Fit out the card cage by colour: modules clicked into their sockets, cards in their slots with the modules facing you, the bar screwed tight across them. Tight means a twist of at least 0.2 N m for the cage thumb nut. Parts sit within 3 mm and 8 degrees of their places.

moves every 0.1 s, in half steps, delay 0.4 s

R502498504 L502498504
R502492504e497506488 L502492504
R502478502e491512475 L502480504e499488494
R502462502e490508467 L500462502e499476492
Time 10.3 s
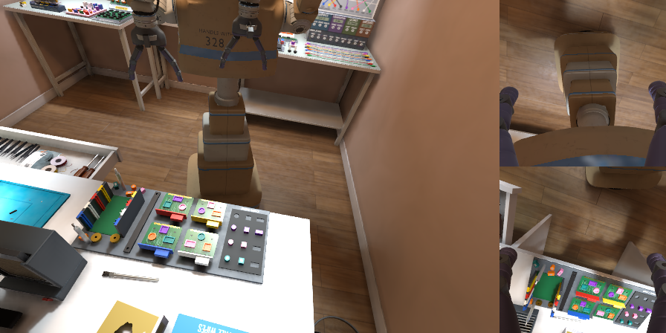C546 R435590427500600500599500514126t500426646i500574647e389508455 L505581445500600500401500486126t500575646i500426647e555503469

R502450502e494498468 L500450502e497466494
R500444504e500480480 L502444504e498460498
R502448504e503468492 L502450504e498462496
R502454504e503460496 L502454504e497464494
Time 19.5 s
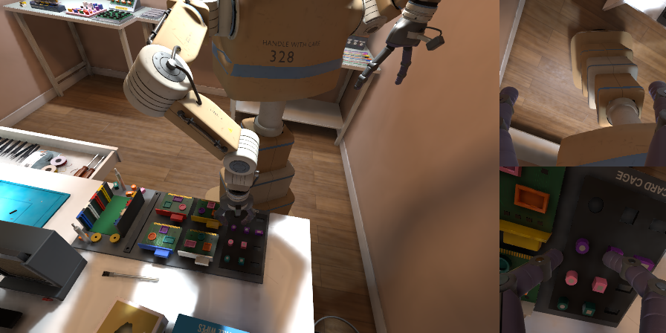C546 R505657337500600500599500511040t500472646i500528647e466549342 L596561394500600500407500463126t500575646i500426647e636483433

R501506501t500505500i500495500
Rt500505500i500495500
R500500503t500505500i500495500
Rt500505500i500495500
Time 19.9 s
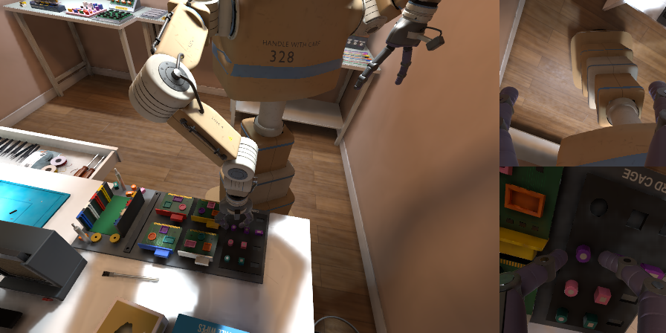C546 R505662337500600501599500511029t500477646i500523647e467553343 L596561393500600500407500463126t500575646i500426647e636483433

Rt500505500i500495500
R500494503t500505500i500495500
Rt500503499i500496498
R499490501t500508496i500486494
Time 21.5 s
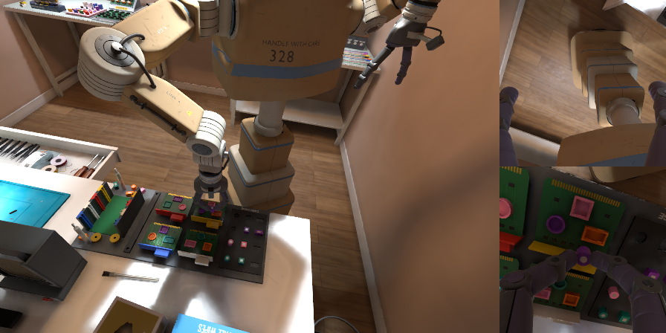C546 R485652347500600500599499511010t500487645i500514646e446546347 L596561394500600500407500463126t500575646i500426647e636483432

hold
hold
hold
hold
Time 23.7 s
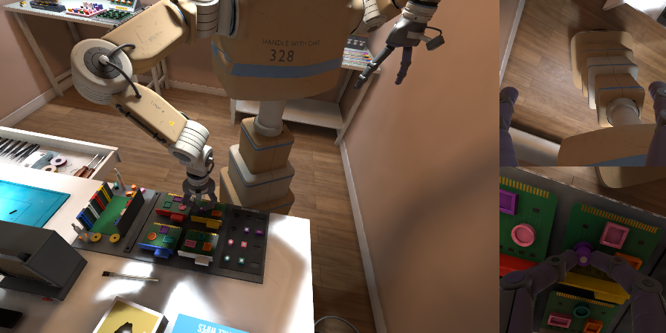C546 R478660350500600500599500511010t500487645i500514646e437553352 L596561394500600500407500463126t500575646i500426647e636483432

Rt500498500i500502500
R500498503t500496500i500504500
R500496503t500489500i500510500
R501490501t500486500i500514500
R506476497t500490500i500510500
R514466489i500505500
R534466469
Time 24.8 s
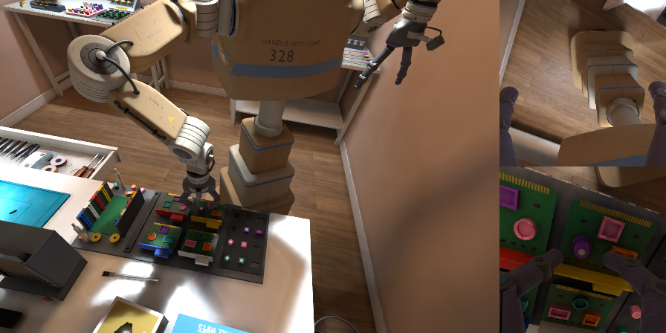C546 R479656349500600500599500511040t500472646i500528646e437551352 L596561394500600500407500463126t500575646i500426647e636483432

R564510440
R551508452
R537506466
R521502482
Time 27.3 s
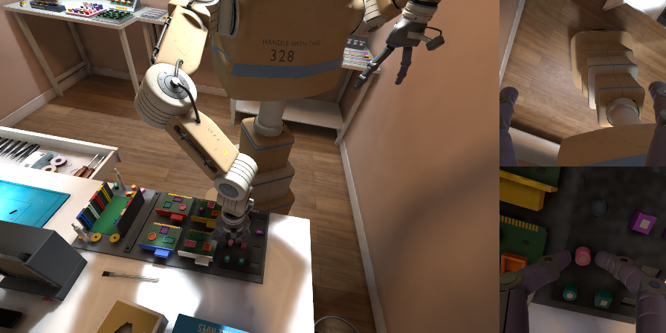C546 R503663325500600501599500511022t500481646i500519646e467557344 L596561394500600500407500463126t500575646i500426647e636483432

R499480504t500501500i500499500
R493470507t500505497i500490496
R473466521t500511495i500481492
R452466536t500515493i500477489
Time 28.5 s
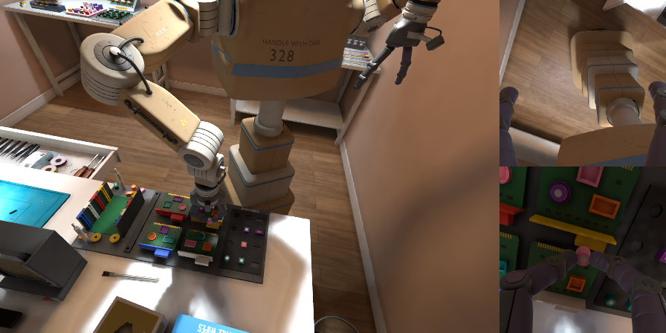C546 R484653338501600500599499511010t500487645i500514646e445549347 L596561394500600500407500463126t500575646i500426647e636482432

R454516534
R473522521
R489514511
hold
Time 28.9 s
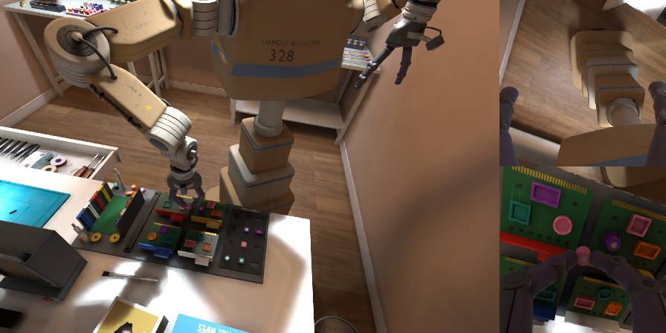C546 R469652348501600500599499511010t500487645i500514646e428548358 L596561394500600500407500463126t500575646i500426647e636483432

hold
R501498501
hold
R500506500
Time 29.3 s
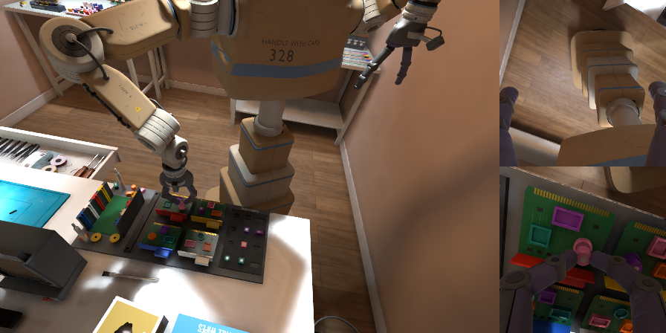C546 R462656353500600501599500511010t500487645i500514646e423549362 L596561393500600500407500463126t500575646i500426647e636483432

R501512499499500501500
R500512500
R501508501
R501506501
R501504501
R500502503
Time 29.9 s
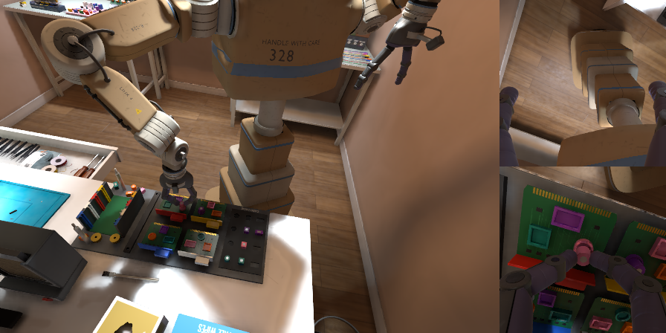C546 R462658353500600501599500511010t500487645i500514646e424550362 L596561394500600500407500463126t500575646i500426647e636483432

hold
hold
R500500503t500507497i500488496
R500498503t500499500i500499500
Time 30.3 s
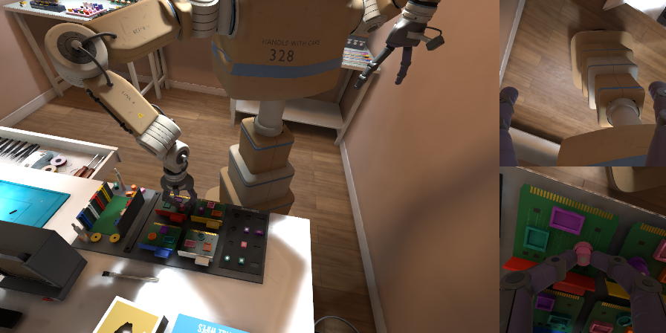C546 R462660353500600500599500511010t500487645i500514646e424551361 L596561394500600500407500463126t500575646i500426647e636483432

Rt500498500i500502500
Rt500496500i500504500
R500496503t500489500i500510500
R500490503t500482500i500518500
R497476503499498499500t500486500i500514500
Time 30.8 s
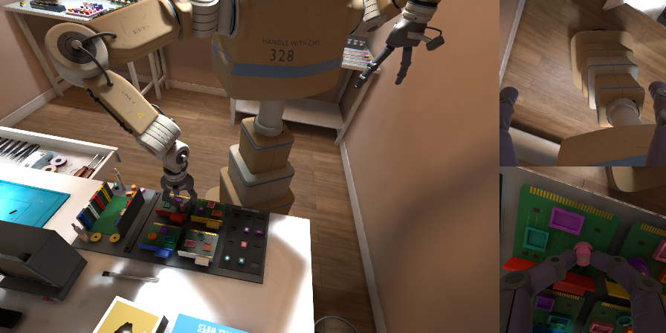C546 R462660353500600500599500511011t500486645i500514646e424551361 L596561394500600500407500463126t500575646i500426647e636483432

R489462506500492500500e483476511
R467454515500476500500e463474534
R445450524500460500500e444476560
R425448532500448500500
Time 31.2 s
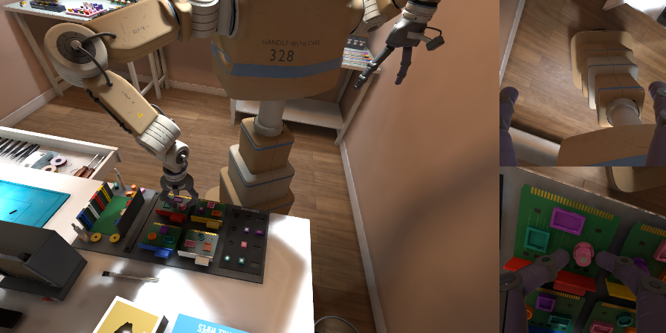C546 R462660353500600500599500511032t500475646i500524646e424550361 L596561393500600500407500463126t500575646i500426647e636483432

R419448535500442500500
R413454537500436500500
R412464536499436501500
R411486537500434503500
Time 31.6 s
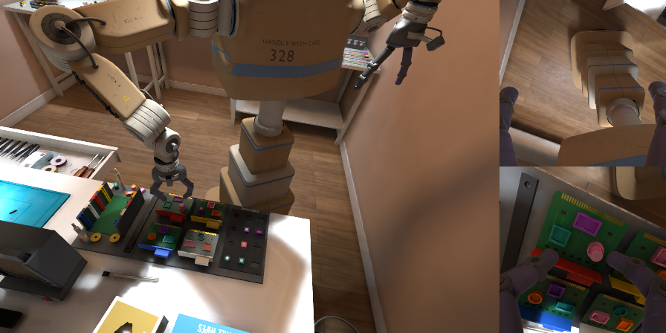C546 R455651355500600500596500527048t500468646i500532646e416546369 L596561393500600500407500463126t500575646i500426647e636483432

R415512536500438503500
R440546525500456500500e494502523 Le499500499
R467568512500476500500e504508479
R490564504499490501500e512510455
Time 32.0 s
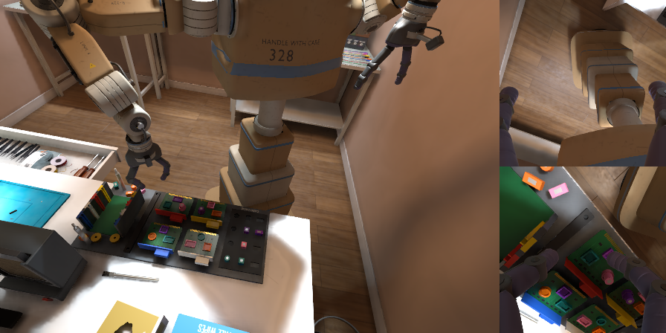C546 R440643361501600500580499560048t500468646i500532646e404541391 L596561394500600500407500463126t500575646i500426647e636483432

R499546504e513508456
R501524504
R501506504
hold
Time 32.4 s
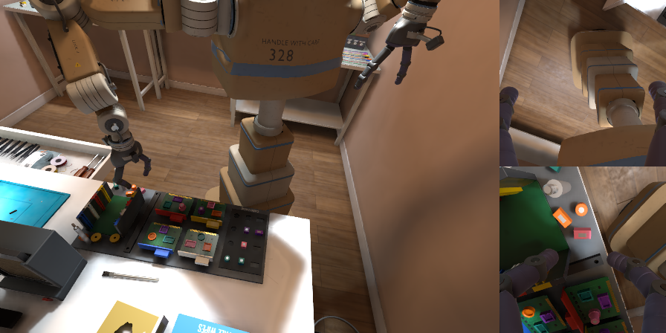C546 R425651367501600501552499586048t500467646i500532646e402540397 L596561394500600500407500463126t500575646i500426647e636483432

hold
hold
hold
R503496500
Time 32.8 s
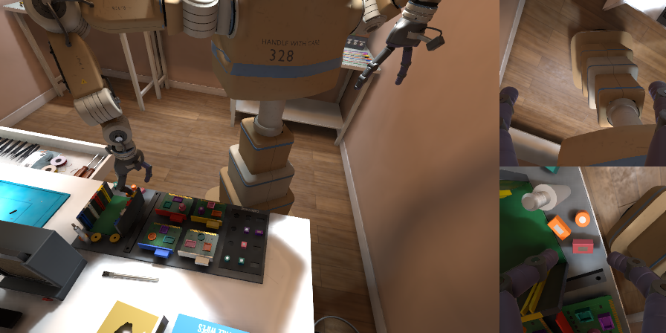C546 R424658367500600500551500586048t500467646i500532646e404541391 L596561393500600500407500463126t500575646i500426647e636483432

R504496501
hold
hold
hold
R500514503t500504500i500496500
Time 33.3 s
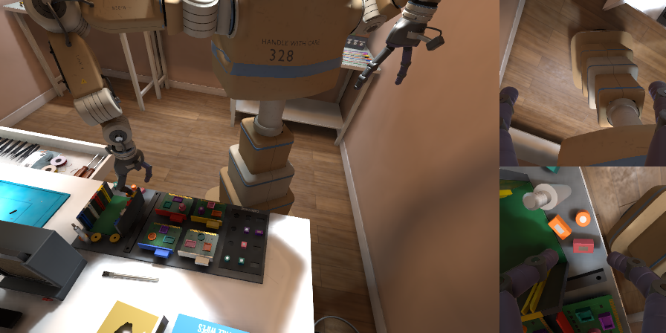C546 R424657367500600500551500586048t500467646i500532646e404541391 L596561393500600500407500463126t500575646i500426647e636483432

R499530504500498500500
R499530504t500504500i500496500
R500518503t500504500i500496500
R500506503t500504500i500496500
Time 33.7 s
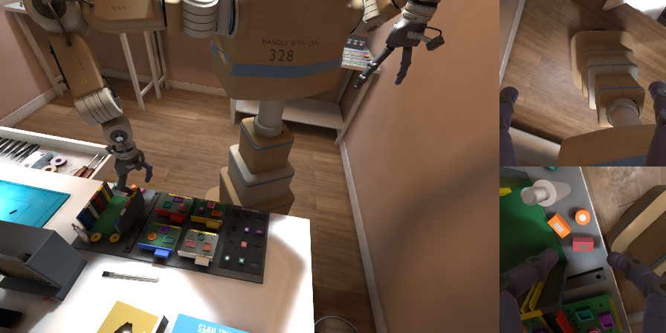C546 R425658367500600500551500586048t500468646i500532646e404541391 L596561394500600500407500463126t500575646i500426647e636483432

R500500503t500504500i500496500
R501500501t500504500i500496500
Rt500504500i500496500
Rt500504500i500496500
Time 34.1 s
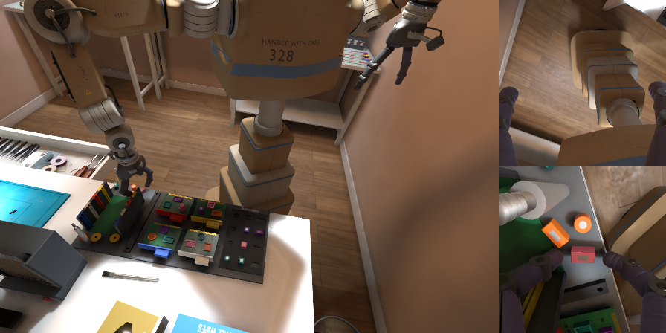C546 R424663367500600500550500587038t500473646i500527646e406543386 L596561393500600500407500463126t500575646i500426647e636483432

R500494503t500504500i500496500
Rt500504500i500496500
R501490501t500504500i500496500
R501476501t500499500i500501500
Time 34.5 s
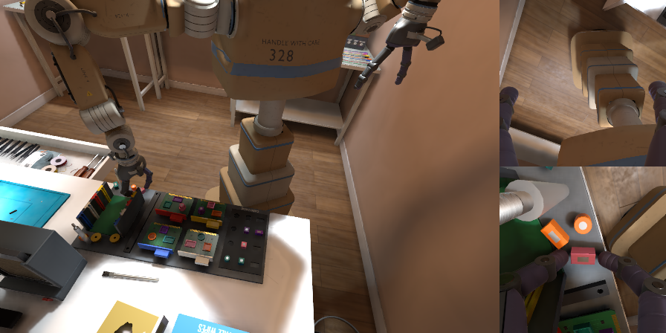C546 R424664367500600500550500587028t500478646i500523646e406544385 L596561394500600500407500463126t500575646i500426647e636483432

R500458503t500505498i500491497
R500432503t500511496i500482493e484470541 Le499500499
R506410500500502500500t500516494i500477490e485464551
R520406486503514500500
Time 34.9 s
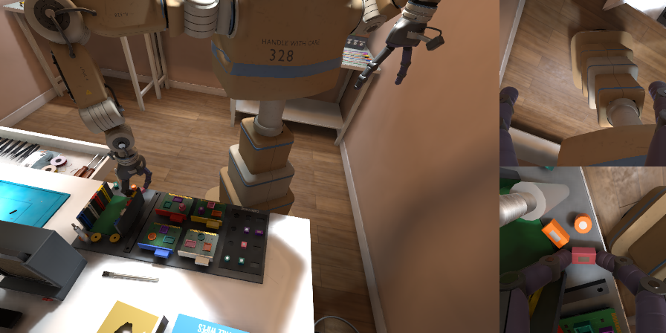C546 R424663367500600500550500587022t500482646i500520647e406543386 L596561394500600500407500463126t500575646i500426647e636483432

R540416466501528499500t500515494i500478491
R563450444500542500500
R580484430501554501500
R586512424503558500500
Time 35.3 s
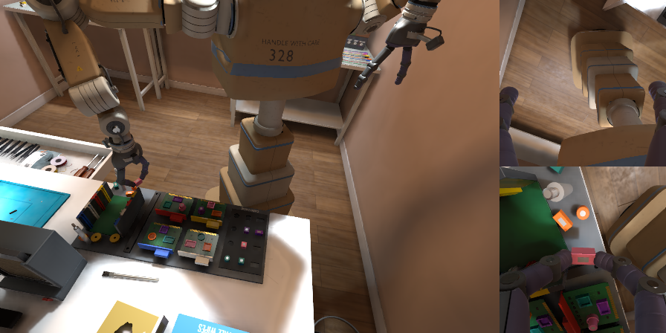C546 R424651367500600500550500586019t500483645i500518646e403538395 L596561394500600500407500463126t500575646i500426647e636483432

R587522423500560500500
R585526427500558500500
R585526430500558500500
R585526427500560500500e581532414
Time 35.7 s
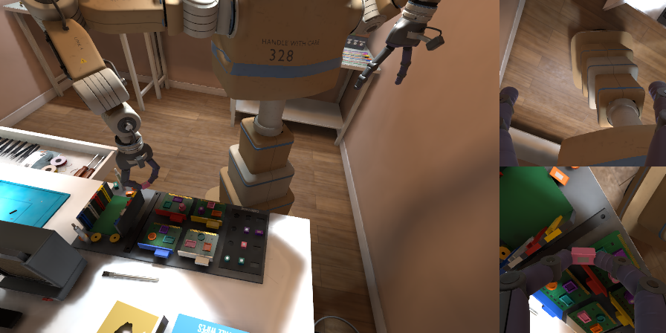C546 R438641355500600500576500565018t500483645i500518646e405539388 L596561393500600500407500463126t500575646i500426647e636483432

R584526426497558500500e583526424
R581526429497556500500
R573526437499550501500
R553526457499536501500
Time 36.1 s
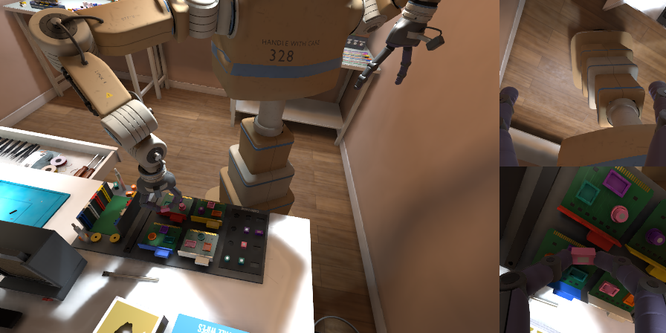C546 R453646341500600501594499534018t500483645i500518646e418547368 L596561393500600500407500463126t500575646i500426647e636483432

R533528476497522500500
R513520493
R503504500499502499500
hold
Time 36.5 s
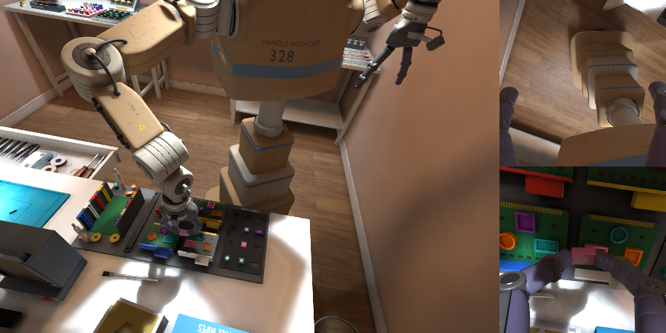C546 R471653324500600501600500491018t500483645i500518646e435553354 L596561393500600500407500463126t500575646i500426647e636483432

R499496501
hold
R500498503
R500504503499500501500
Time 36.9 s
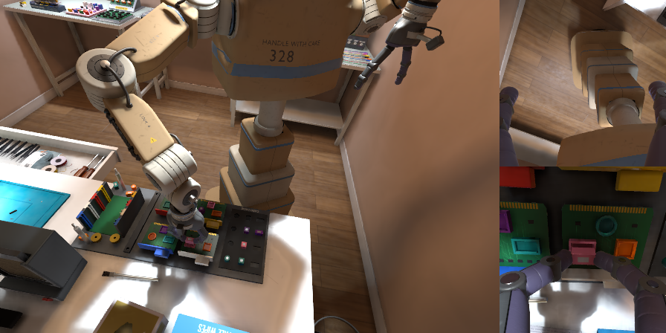C546 R474657322501600501599500485018t500483645i500518646e440557351 L596561394500600500407500463126t500575646i500426647e636483432

R500512500
R500512500
R501508501
R503506503
R501506501
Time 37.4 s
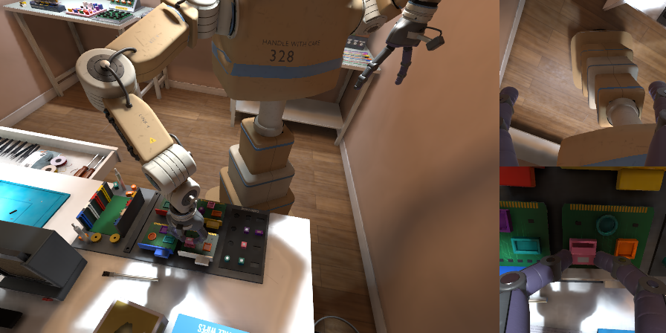C546 R474657322500600500599500485018t500483645i500518646e440557352 L596561393500600500407500463126t500575646i500426647e636483432

hold
R500500503
hold
hold
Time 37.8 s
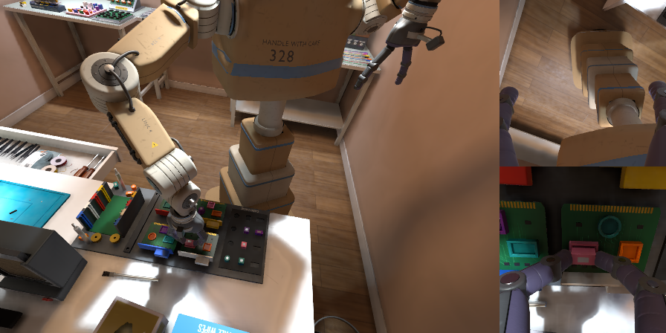C546 R474660322500600500599500485018t500483645i500517645e441558351 L596561394500600500407500463126t500575646i500426647e636483432

Rt500508497i500489496
R500498503t500499500i500499500
Rt500498500i500502500
Rt500496500i500504500
R500496503t500491500i500508500
R501490504t500491500i500509500
R503476503i500506501
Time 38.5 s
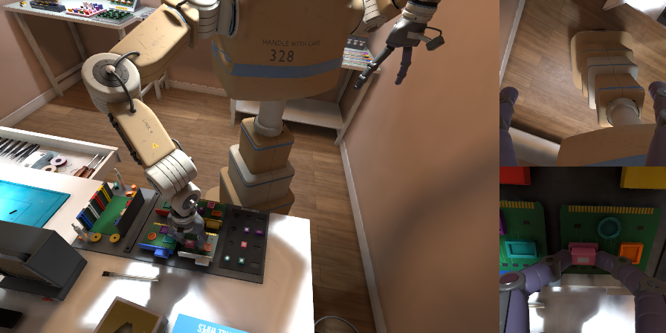C546 R474660321500600500599500485020t500482645i500518646e442559351 L596561394500600500407500463126t500575646i500426647e636483432

R508464500500496500500
R531462492500482500500
R560468484500468500500
R581480477501458501500t500500501
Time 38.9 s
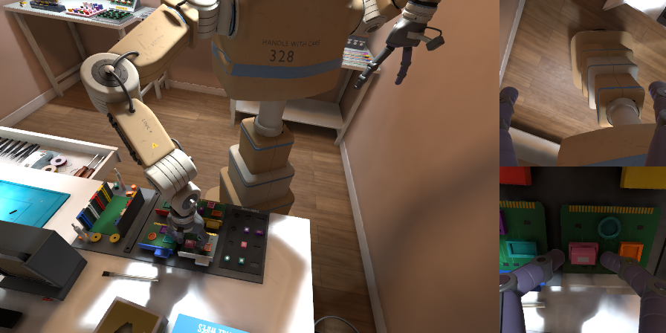C546 R474660321500600500599500485035t500474646i500525646e441558351 L596561393500600500407500463126t500575646i500426647e636483432

R592490474501452501500
R589498474499454501500
R579504478497458500500
R554514486499470499500
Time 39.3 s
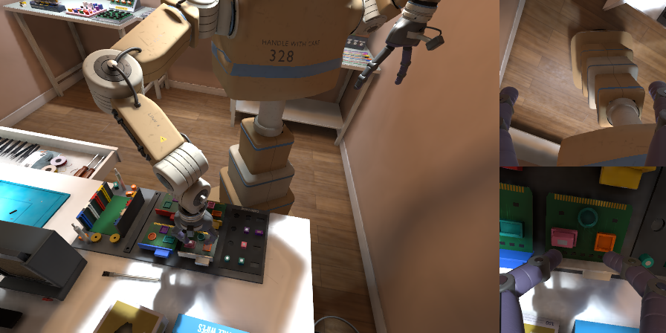C546 R482653319500600500600500500040t500471645i500528647e445556349 L596561394500600500407500463126t500575646i500426647e636483432

R533520493500482500500
R513516499
hold
hold
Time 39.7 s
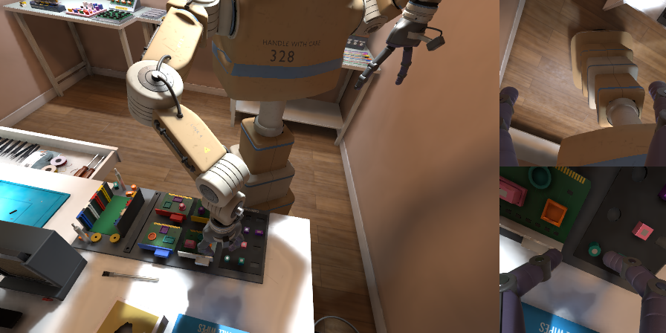C546 R499654313500600500595500531040t500471646i500528647e463556344 L596561393500600500407500463126t500575646i500426647e636483432

hold
hold
hold
R499496504
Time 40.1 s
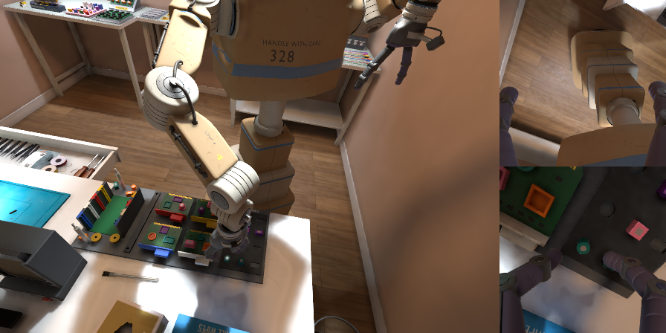C546 R501657312500600500593500536040t500471646i500528647e469558344 L596561394500600500407500463126t500575646i500426647e636483432

hold
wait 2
R500516503t500506500i500495500
R503532503499498499500
R503528503t500506500i500495500
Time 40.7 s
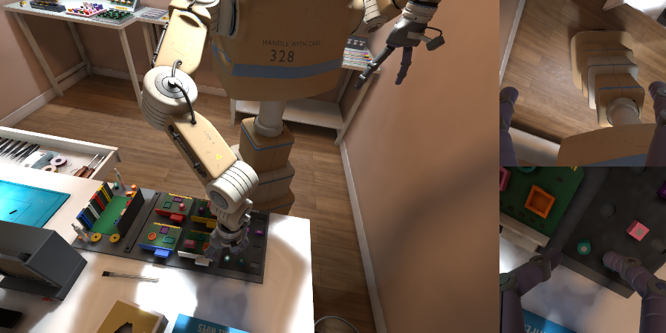C546 R501657312500600500593500536040t500471646i500528647e469558344 L596561394500600500407500463126t500575646i500426647e636483432

R503514503t500506500i500495500
R500506503t500506500i500495500
R500502503t500506500i500495500
Rt500506500i500495500
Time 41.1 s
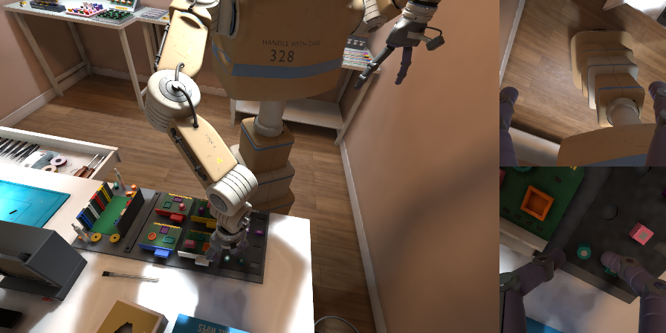C546 R501661312500600500593500536033t500476646i500525647e470561345 L596561394500600500407500463126t500575646i500426647e636483432

R500498503t500506500i500495500
Rt500506500i500495500
R500496503t500501500i500495500
R500494503t500506497i500491497
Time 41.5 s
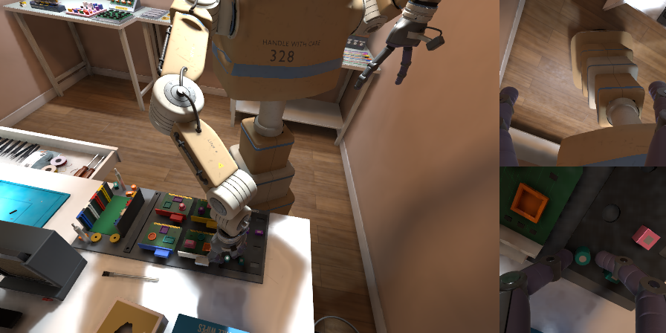C546 R502663312500600500593500537022t500482646i500520647e471562345 L596561394500600500407500463126t500575646i500426647e636483432

R500492503t500512494i500483492
R499482504t500518491i500476488
R496470507500502500500
R481460515500508500500
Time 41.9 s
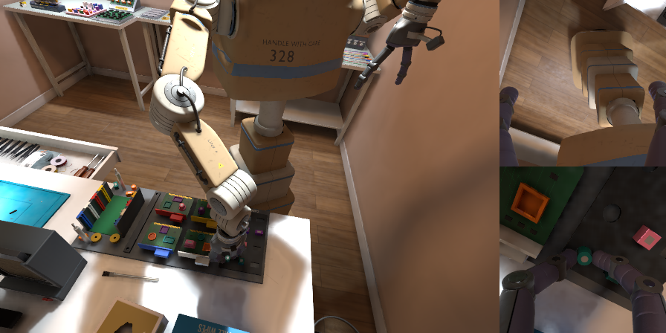C546 R502663312500600500593500537013t500487647i500516647e471562345 L596561394500600500407500463126t500575646i500426647e636483432

R464458529500512500500e442472498
R443468545500518500500
R430480555501524499500
R430490555501524499500
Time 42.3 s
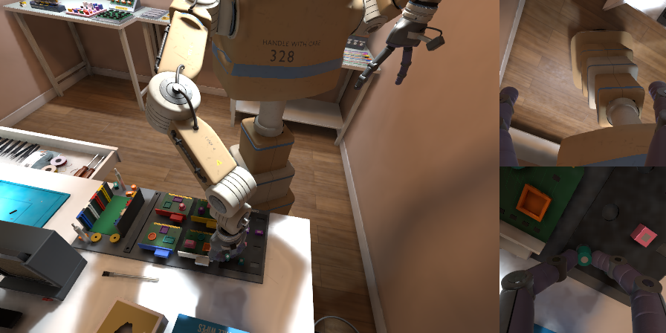C546 R501661312500600500593500537010t500488646i500515646e469561345 L596561393500600500407500463126t500575646i500426647e636483432

R440494548503522500500
R456504535501516501500
R477514520500508500500
R490512510
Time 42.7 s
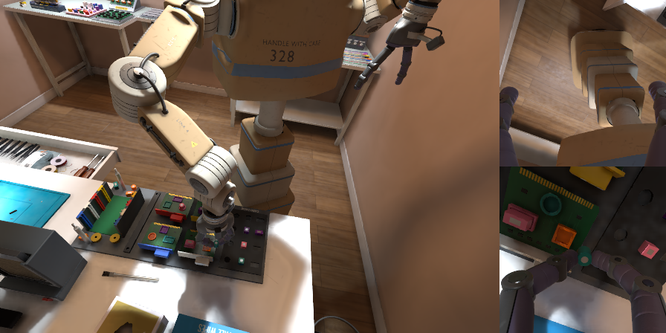C546 R493655319500600499596500527010t500488646i500515646e452556346 L596561394500600500407500463126t500575646i500426647e636483432

hold
hold
hold
R501504501501500501500
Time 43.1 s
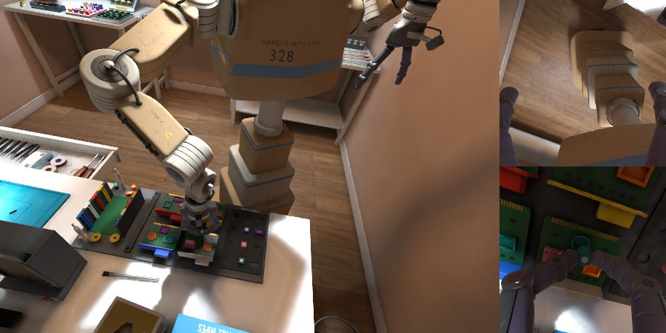C546 R481656327501600500599500513010t500488646i500515646e442557350 L596561394500600500407500463126t500575646i500426647e636483432

R500512500
R500514500501502501500
R501510501
R503506503
R500502503
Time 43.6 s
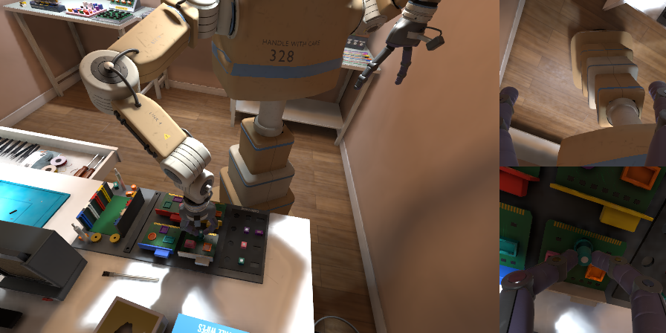C546 R481657328501600500599500513010t500488646i500515646e442557351 L596561394500600500407500463126t500575646i500426647e636483432

R500500503
hold
hold
R500498503t500508497i500487495
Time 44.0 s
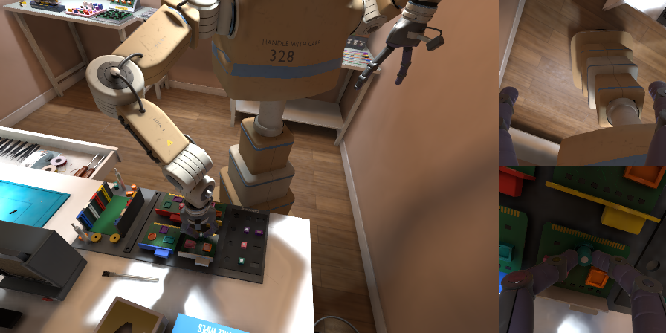C546 R481660327500600501599500512010t500488646i500515646e444559350 L596561393500600500407500463126t500575646i500426647e636483432

Rt500501500i500499500
Rt500498500i500502500
Rt500496500i500504500
R500496503t500488500i500510500
R500490503t500484500i500514500
